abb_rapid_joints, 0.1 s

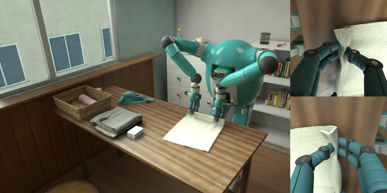R joints 127 42 -126 129 74 -44 -66, 351 -97 797, 9 0 -100, -100 0 -9, 3, tips 0 -15 146, 12 5 147, -12 4 148. L joints 114 47 -110 127 -105 59 107, 350 85 798, 6 1 -100, 100 0 6, 3, tips 0 16 145, 12 -4 148, -12 -5 147. Torso joints 435. Base. Camera 1610 655 1557, -66 -63 -40, -67 74 -6
T_ROB_R: MoveAbsJ [127.2,42.1,-126.0,128.7,73.7,-44.2,-66.4], vmax, fine, tool0;
T_ROB_R: g_MoveTo 2.5;
T_ROB_R: Set_thumb [0.0,-14.9,145.7];
T_ROB_R: Set_index [11.5,5.3,147.2];
T_ROB_R: Set_middle [-11.5,4.0,147.6];
T_ROB_L: MoveAbsJ [113.9,46.8,-109.7,127.1,-104.8,59.2,107.3], vmax, fine, tool0;
T_ROB_L: g_MoveTo 3.1;
T_ROB_L: Set_thumb [0.0,16.1,145.4];
T_ROB_L: Set_index [11.5,-3.6,147.6];
T_ROB_L: Set_middle [-11.5,-4.5,147.0];
Set_torso [435.0];
Set_base [0.0,0.0,0.0];

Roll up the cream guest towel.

T_ROB_R: MoveAbsJ [127.1,43.1,-125.6,122.8,92.2,-42.2,-84.7], vmax, fine, tool0;
T_ROB_R: g_MoveTo 0.0;
T_ROB_R: Set_thumb [0.0,-2.0,140.6];
T_ROB_R: Set_index [11.5,-4.8,142.7];
T_ROB_R: Set_middle [-11.5,-6.9,142.6];
T_ROB_L: MoveAbsJ [113.3,47.8,-108.3,121.7,-92.2,57.9,95.3], vmax, fine, tool0;
T_ROB_L: g_MoveTo 0.0;
T_ROB_L: Set_thumb [0.0,4.2,141.0];
T_ROB_L: Set_index [11.5,7.0,142.9];
T_ROB_L: Set_middle [-11.5,4.5,142.7];
Set_base [0.0,-0.2,0.0];
